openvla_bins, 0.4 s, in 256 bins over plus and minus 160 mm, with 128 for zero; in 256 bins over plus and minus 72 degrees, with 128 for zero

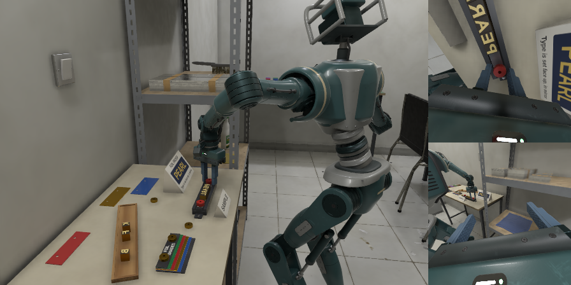R 486 -283 1641, -91 20 -37, -42 -51 75, 110. L -16 134 1187, 1 95 31, -77 -19 61, 33. Base. Camera 534, -1 -95 -31

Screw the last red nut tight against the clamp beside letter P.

128 128 128 128 128 128 255 128 128 128 128 128 128 28 128 128 128
